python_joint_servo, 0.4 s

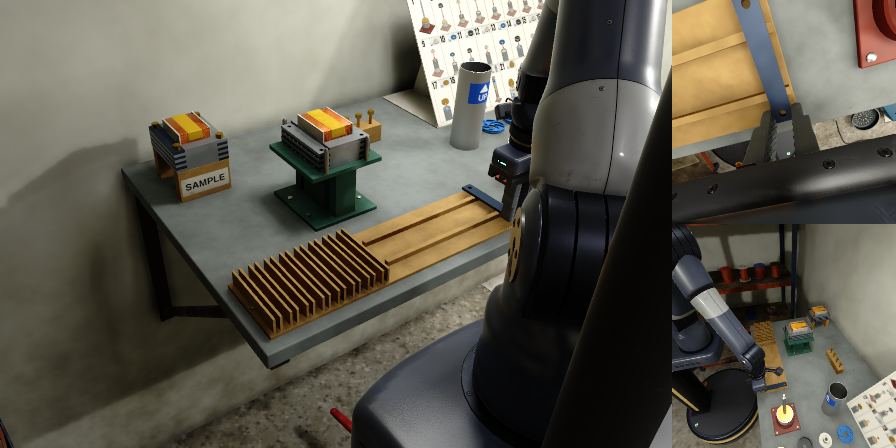R joints 46 45 98 2 36 -47, 357 -299 22, 3 0 -100, 0 -100 0, 19. Torso joints 525. Base. Camera -153 405 566, 67 -47 -58, -56 -83 1
arm.servo_j([0.798, 0.787, 1.707, 0.030, 0.626, -0.827])
arm.gripper.move(0.019)
torso.move(0.525)
base.move(0.000, 0.000, 0.000)

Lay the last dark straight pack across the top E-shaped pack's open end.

arm.servo_j([0.791, 0.739, 1.718, 0.029, 0.663, -0.818])
arm.gripper.move(0.000)
